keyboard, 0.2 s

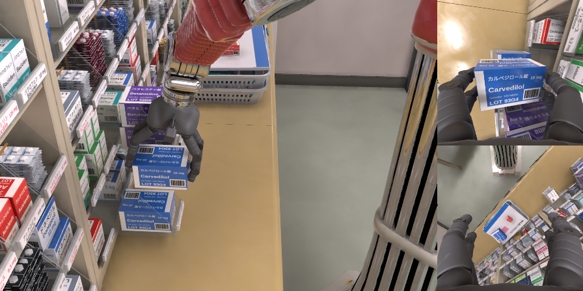R 155 164 1285, 0 100 0, -76 0 -66, 126, tips 18 -74 147, 18 74 147, -18 74 147, -18 -74 147. L -113 601 786, -25 97 1, -97 -25 6, 105, tips 18 61 148, 18 -59 147, -18 -60 147, -18 58 147. Camera 806, 0 58 81, 100 1 0

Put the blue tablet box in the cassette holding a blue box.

L> a7 f9 x15
